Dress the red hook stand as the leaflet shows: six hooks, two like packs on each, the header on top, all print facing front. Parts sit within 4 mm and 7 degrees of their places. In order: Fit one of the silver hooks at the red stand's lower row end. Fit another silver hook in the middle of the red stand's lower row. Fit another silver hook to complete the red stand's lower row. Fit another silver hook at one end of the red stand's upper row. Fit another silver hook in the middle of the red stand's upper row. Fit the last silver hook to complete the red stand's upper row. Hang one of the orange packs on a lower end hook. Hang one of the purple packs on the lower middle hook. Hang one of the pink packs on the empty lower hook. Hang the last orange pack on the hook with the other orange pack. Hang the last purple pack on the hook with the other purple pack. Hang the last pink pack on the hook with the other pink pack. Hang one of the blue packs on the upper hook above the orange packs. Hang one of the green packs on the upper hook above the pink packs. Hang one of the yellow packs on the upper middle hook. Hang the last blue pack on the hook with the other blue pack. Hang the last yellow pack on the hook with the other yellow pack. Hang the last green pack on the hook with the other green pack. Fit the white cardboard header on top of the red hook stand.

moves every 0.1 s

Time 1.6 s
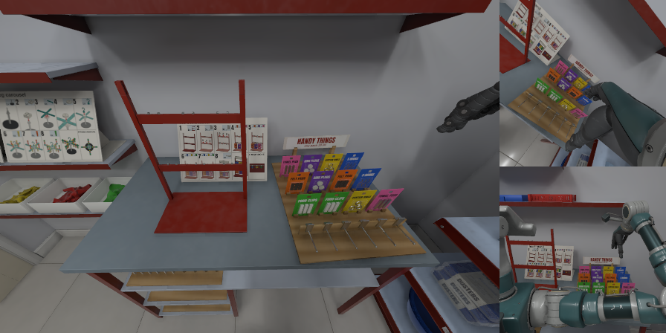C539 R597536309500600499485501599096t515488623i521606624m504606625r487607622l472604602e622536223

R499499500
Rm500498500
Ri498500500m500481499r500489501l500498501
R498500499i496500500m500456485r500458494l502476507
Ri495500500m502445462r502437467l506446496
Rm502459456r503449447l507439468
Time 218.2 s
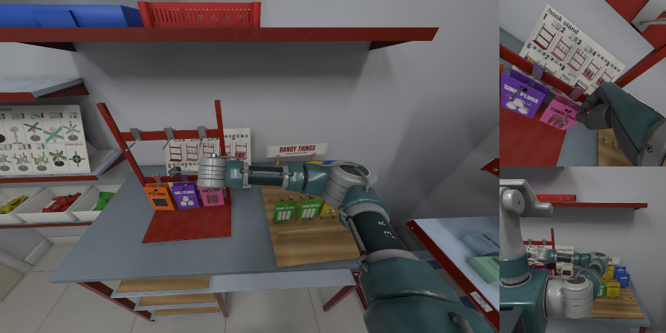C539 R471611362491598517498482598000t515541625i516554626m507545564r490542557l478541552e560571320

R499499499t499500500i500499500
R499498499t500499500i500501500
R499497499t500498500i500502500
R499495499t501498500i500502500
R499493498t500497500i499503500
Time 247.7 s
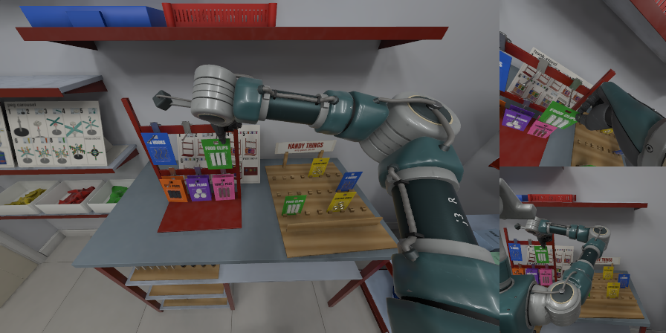C539 R483562360495596526505474596000t515540625i516552626m507545564r490542557l478541552e568534315

hold
hold
hold
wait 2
R498500502498499500500
R497499507497498500500
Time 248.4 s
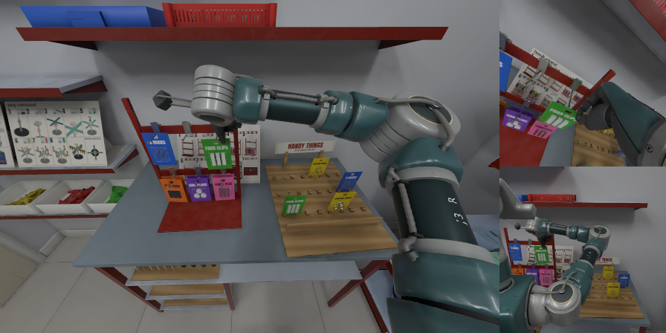C539 R483562360495597525504475597000t515540625i516552626m507545564r490542557l478541552e568534315

R497499511497498500500
R498500513498498500500
R498501516
R498501519
R498501521
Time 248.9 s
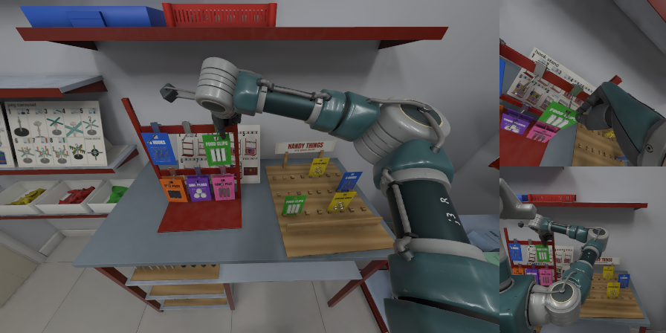C539 R482563369494597522502478598000t515540625i516552626m507545564r490542557l478541552e566536316

R497501521e494501502
R498501517
R498501511
R499501505
hold
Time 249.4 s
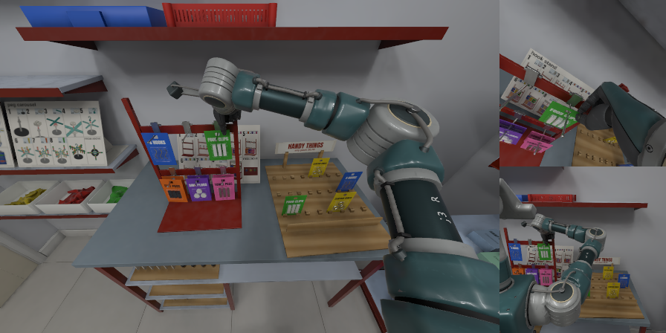C539 R482564377494597522502478598000t515540625i516552626m507545564r490542557l478541552e564536317

Rt503509497i501492498
hold
hold
hold
hold
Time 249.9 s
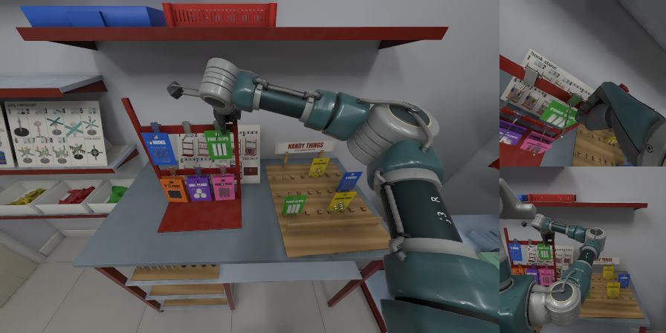C539 R482564377494597522502478598000t516539625i517551626m507545564r490542557l478541552e564536317

R500500498499499500500
hold
hold
hold
Rt501507498i501495499
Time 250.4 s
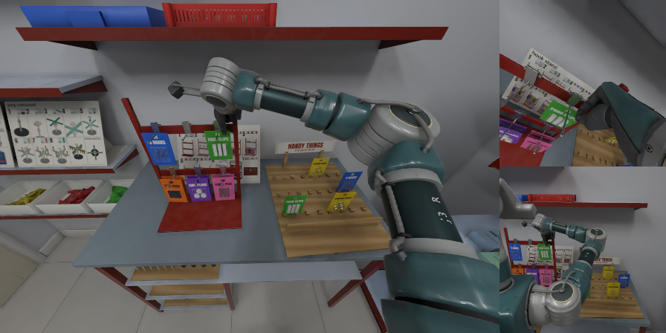C539 R482564377494598521501479598000t516539625i517551626m507545564r490542557l478541552e564536317

R499499499t500503499i500498499
R499498499t500499500i500501500
R499497498t500498500i500501500
R499495498t501498500i500501500
R499493498t501497500i500502500
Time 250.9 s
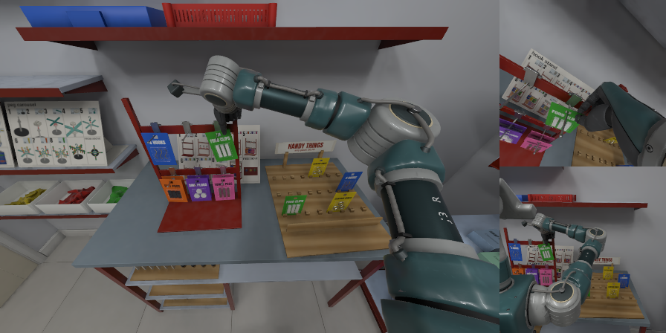C539 R482563377494598521501479598000t516537625i516554626m507545564r490542557l478541552e564536317

R499489498t500496500i499505500m500500502r500499501l500499501
R499487497t499498500i499504500m500501503r500500503l501498503
R499489490t499501500m500499506r500500504l501498503
R502492482m500500504r500499503l501499505
R514496475r500500502
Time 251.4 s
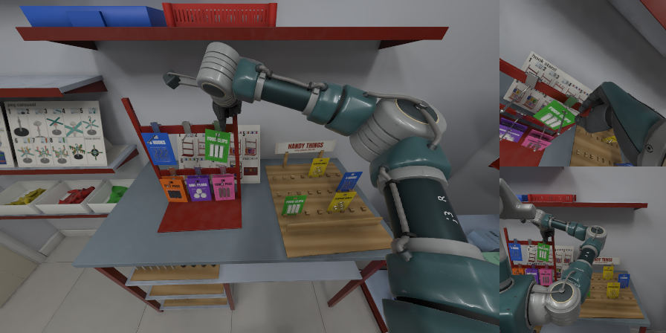C539 R483558373494598521501479598000t515536625i516558626m507544570r490542561l479539556e565534316

R528501475i500499500m500500502r500500502e533500489
R542510488r500500502l500500502
R549517505m499500502
R550522517499500499500t500500499m499500502r500500502
R547522521r500500502l500500501
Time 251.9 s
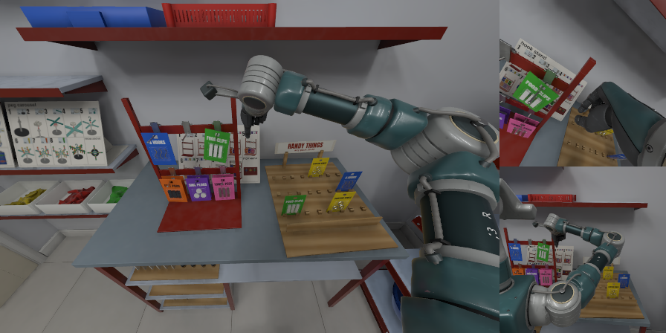C539 R504564371494598521501479598000t515536625i516557626m506544572r490541564l479539559e584539309

R546522522500500499500e532517484
R547522522501500499500m500499501r500499501e530517483
R547521522501500499500e527516483
R547523523501500498500e522516485
R546522524m500500501e519514486
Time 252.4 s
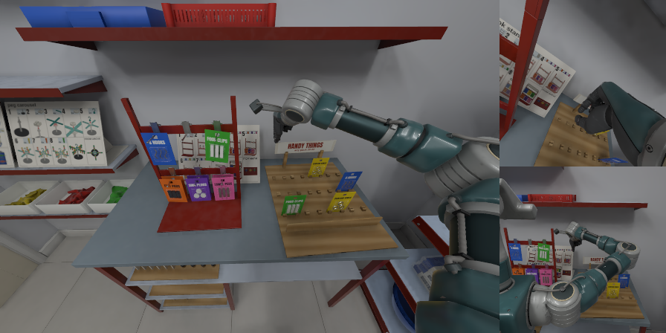C539 R529575384496598521500479598000t515536624i516557626m506543574r490540566l479539560e598548301

R546522524e517514487
R546521524501500499500e514511488
R546522524
R546522524501500498500
R546521523
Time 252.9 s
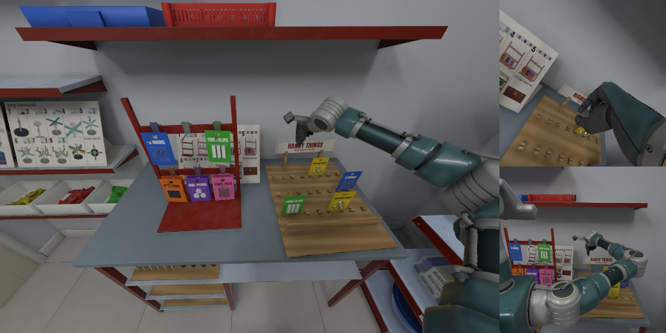C539 R553587397498598522499478598000t515536624i516557626m506544574r490540566l479539560e605554296

R547521523
R547521523501500499500
R547522523
R546522523e495508507
R545524523e490509511
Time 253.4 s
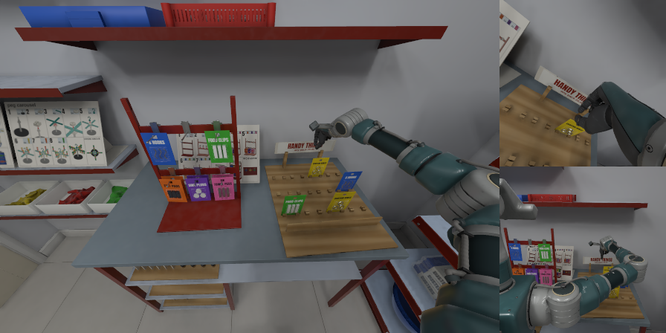C539 R578600410499598522499478598000t515536624i516557626m506544574r490540566l479539560e604559296

R543525522501501499500e486511514
R539529519
R532530516
R519527509
R506520502
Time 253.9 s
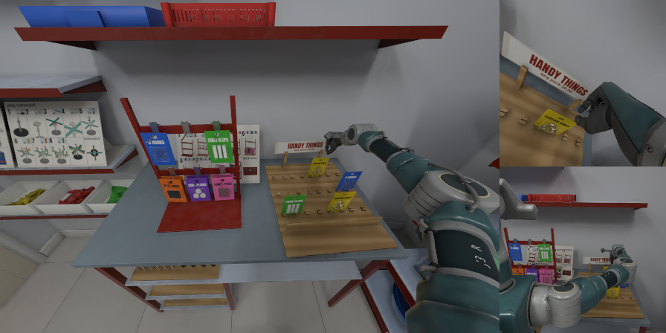C539 R597615420499598522499478598000t515536624i516557626m506544574r490540566l479539560e597566302

R499509498
R498502497
R498499498
hold
hold
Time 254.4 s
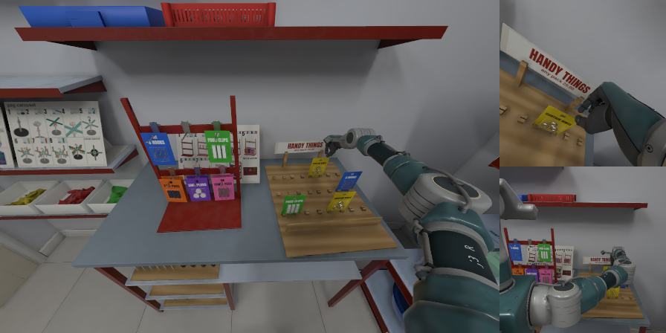C539 R597617420500598522499478598000t515536624i516557626m506544574r490540566l479539560e596567303

hold
hold
hold
hold
R498498497
R498498496
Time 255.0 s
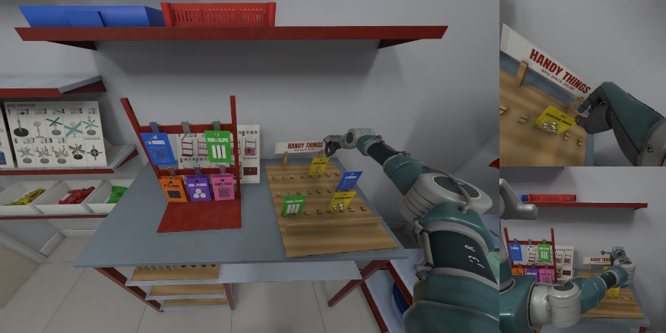C539 R597617420499598522499478598000t515536624i516557626m506544574r490540566l479539560e596567303

hold
hold
hold
R499504498t500499500i500502499
R500510497501499500500
R500514496i500502500
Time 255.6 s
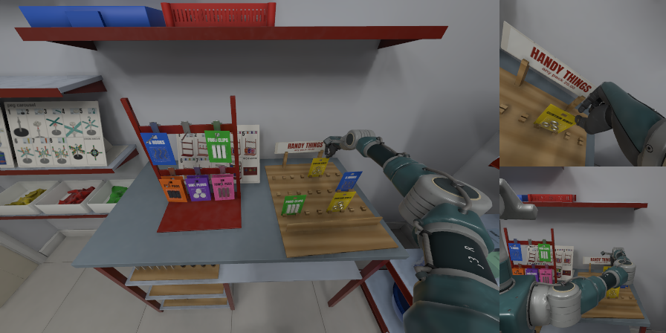C539 R597619420499597523499477597000t515536624i516557625m506544575r490540566l479539560e597569303

R500513496
R499507497
hold
hold
hold
Rt500504500i500495500
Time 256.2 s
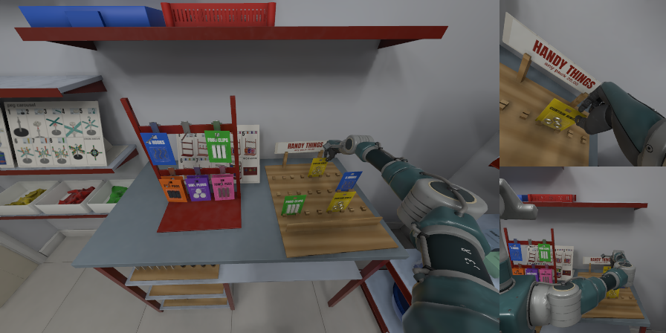C539 R597623420499597523499477597001t515535624i516559626m506544575r490540566l479539560e596570302

hold
Rt500504500i501494500
Rt500504500i501495499
R498496498t500504500
R498492498t500502499i500496499m500500499
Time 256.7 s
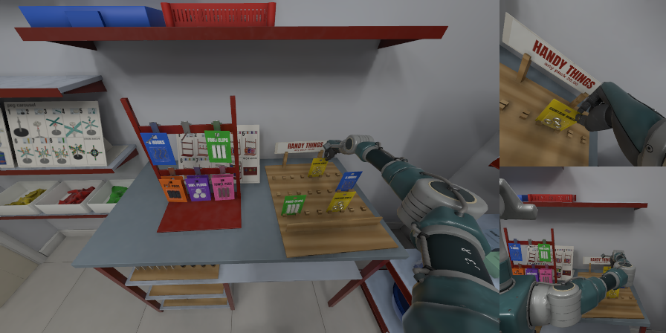C539 R597623420499597523499477597000t515539625i517553626m506544575r490540566l479539560e596570302

R498487498t500506497i501492497m500500497r500500497l501500498
R499483498l501500497
R499482497t501508498m500500497
R498483497i501493498m501500497r500500497l501500497
R498487498t501508498m501500497
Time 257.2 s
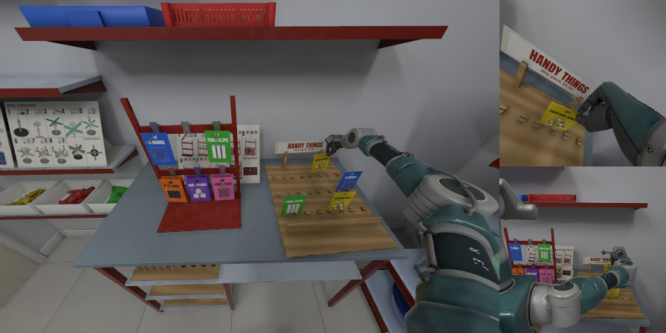C539 R597616420499597523499477597000t515540624i516552625m506544571r491540562l479539557e598567302

Rm500500497r500500497l500500498
Rm500500497r499500497l500500498
hold
Rm500500497r500501498l500501498
R494497495
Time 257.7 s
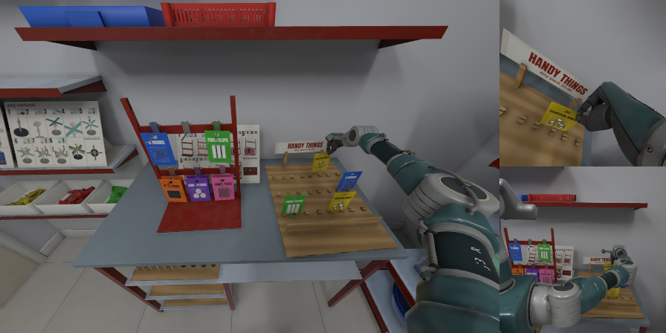C539 R597614420499597523499477597000t515540624i516552626m507544566r490540559l479539553e597567302

R487494491e506493496
R477489484m500501499r499501499l500501499
R465484477
R456481471
R453479470499500501500
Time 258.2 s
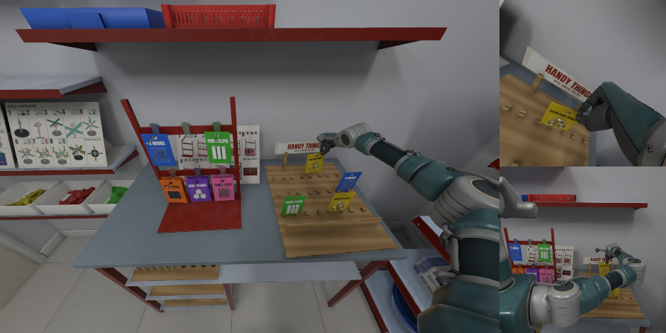C539 R584609411500597523499477597000t515540624i516552626m506545564r490542557l478541552e605563295

R452479470
R453480470
R453480470500500501500
R453479470500500502500
R453479470e498491501
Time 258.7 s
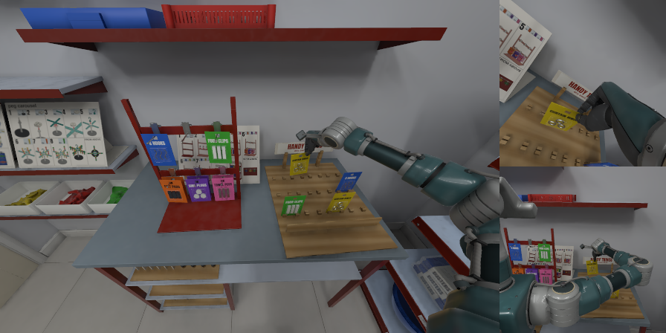C539 R560599396498597524500476597000t515540624i516552626m506545564r490542557l478541552e609560291

R453479471499500502500e497489503
R452479471499500502500e494491507
R453479470499500502500e492494509
R453479470500500502500e489491511
R453480470500500502500e488491512
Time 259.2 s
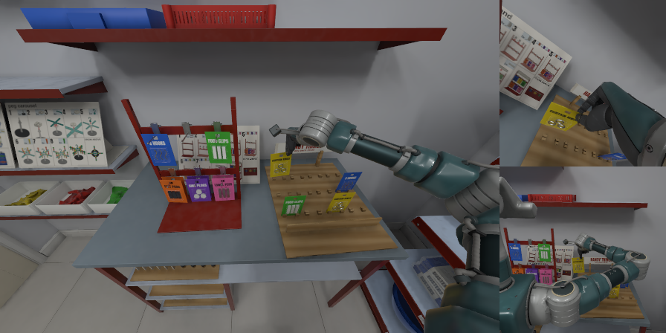C539 R536588381495597524501476597000t515540624i516552626m506545564r490542557l478541552e605554295

R453479471500500502500e484490515
R453479471500500502500e482488516
R453480470500500502500
R453479470499499502500
R453479470499499502500
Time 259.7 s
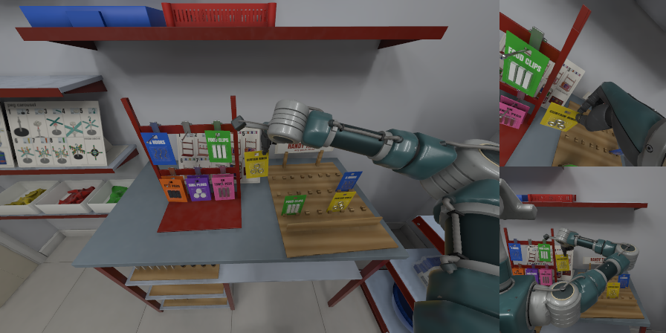C539 R512577367491597524502476597000t515540624i516552626m506545564r490542557l478541552e595548304

R452480471500500501500e469483519
R451481472500500501500e464482519
R450482474500500501500e460482518
R449483476t502508498r500501500e456483517
R448483480500500501500e451484515
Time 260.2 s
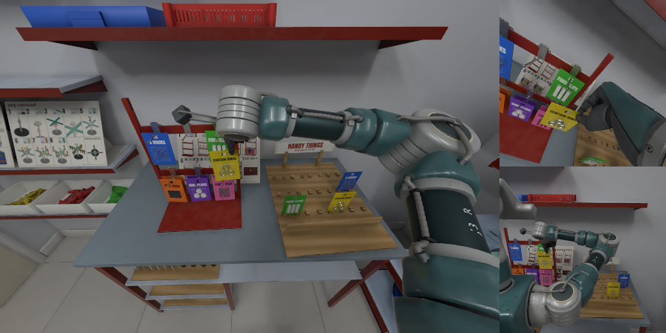C539 R487567353489596524502476597000t515540624i516552626m506545564r490542557l478541552e575539314

R446485485e449485512
R444488491e446487509
R448490501e450491506
R458494512e460496504
R473497519
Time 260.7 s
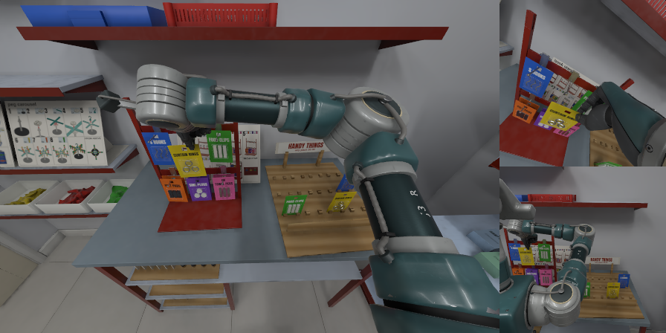C539 R461562352489597524502476597000t515540625i516552626m506545564r490542557l478541552e550533318

R488499519
R497500513
R500500505
hold
hold
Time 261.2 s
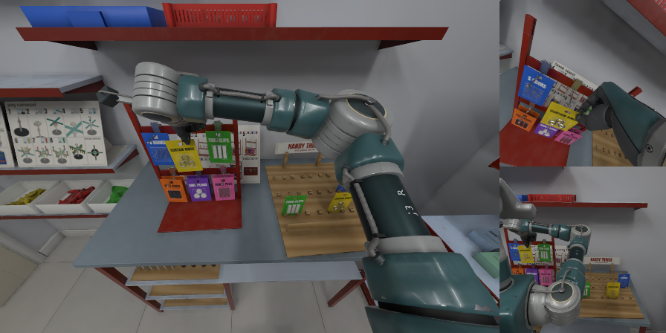C539 R458562358488596524502476597000t515540625i516552626m506545564r490542557l478541552e546534319

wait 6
R499500499
hold
hold
R499500499
hold
R499500500
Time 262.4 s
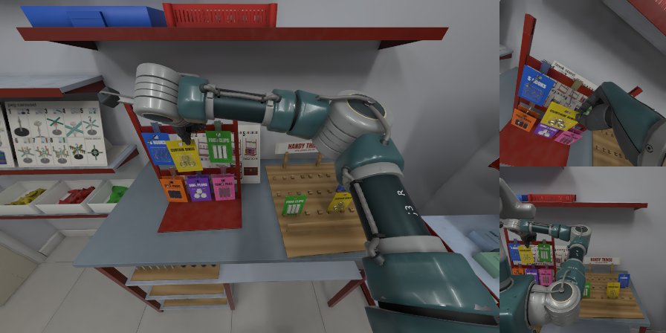C539 R458562358488596524502476597000t515540625i516552626m506545564r490542557l478541552e547534319

R499502503499500501500
R499504508499499502500
R499503512
R499501514
R498501516
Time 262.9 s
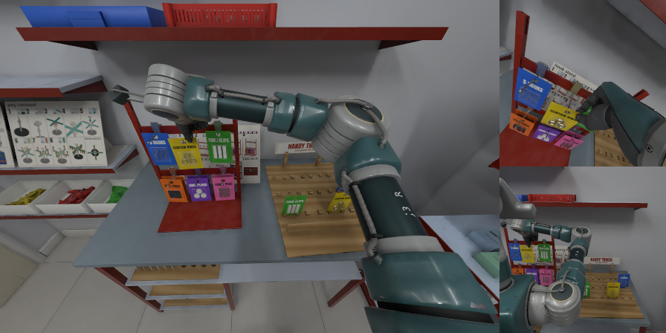C539 R458563364486596523502477597000t515540625i516552626m506545564r490542557l478541552e547536319

R497501518500500500500
R497502521
R498502522e494503501
R499502518e496500500
R499501512e496500500
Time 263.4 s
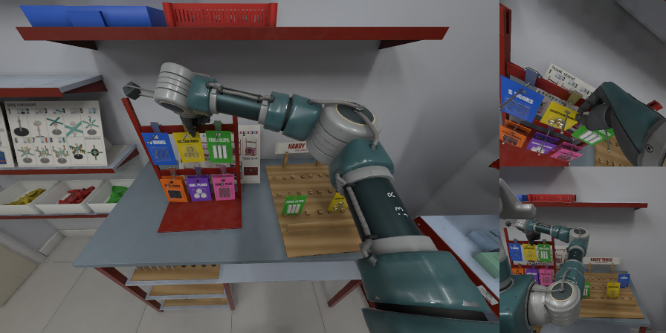C539 R457564375487597522502478597000t515540625i516552626m506545564r490542557l478541552e545537319

R499500505e497503501
Re498503501
hold
hold
hold
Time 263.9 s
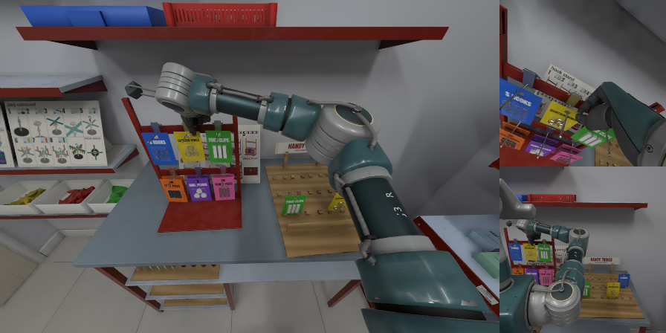C539 R457564376486596523502477597000t515540625i516552626m506545564r490542557l478541552e544538320

R498499498
R498498498
R498498497500499499500
R498499497
R498499497500499499500
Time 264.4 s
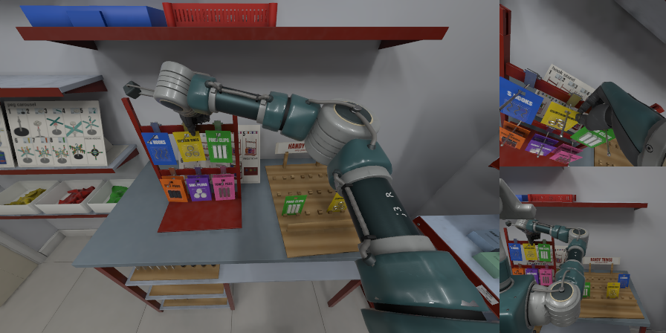C539 R457564375487597522501477597000t515540625i516552626m506545564r490542557l478541552e544537320

hold
hold
hold
hold
Rt501504499i500497499
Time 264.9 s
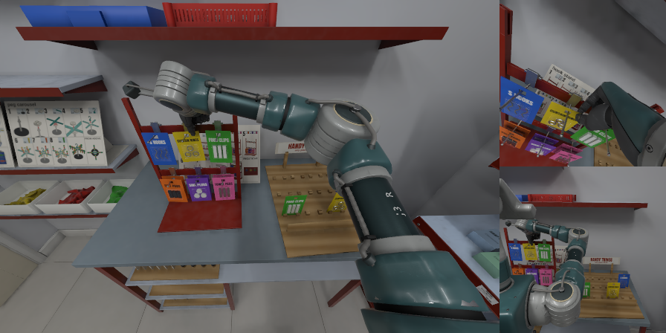C539 R457564375487597522500478597000t515540625i516553626m506545564r490542557l478541552e544537320

R499499499t499500500i500499500
R499498499t500499500i500501500
R499497498t500498500i500501500
R499495498t501498500i500502500
R499493498t501497500i500503500
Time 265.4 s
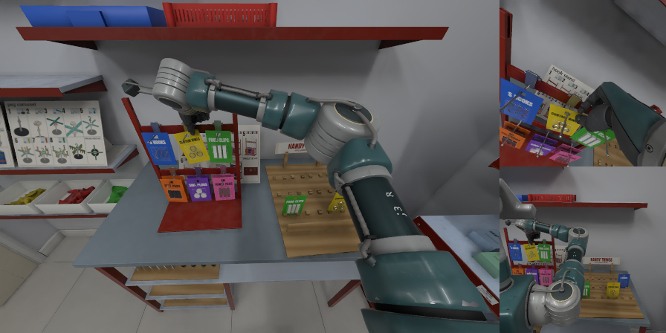C539 R457563375487597522500478597000t515537625i516555626m506545564r490542557l478541552e544537319

R499490499
R500488497t500499500i500503500m500500502r500498503l500499503
R500488491m500497505r500498504
R502491482i499501500m500499504r500497504
R513492472r500500505l501498503
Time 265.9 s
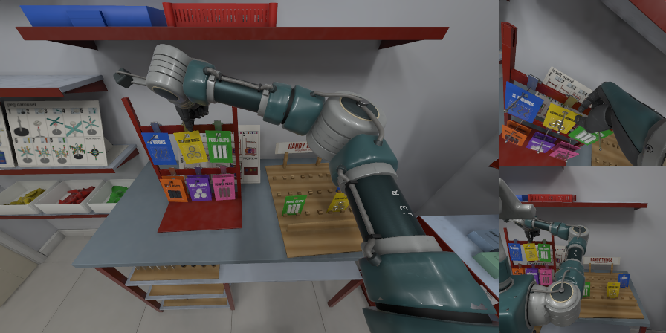C539 R458557371487597522500477597000t516536625i516558626m506543569r490540561l478540555e545534319

R527493467m500500502r500500504l501498503e531493496
R543494474t499501500m500500502r500501503
R555498486m500500502r500500502l501500502
R560504497499500499500m500500502
R560509503m500500502l500501501e555511486
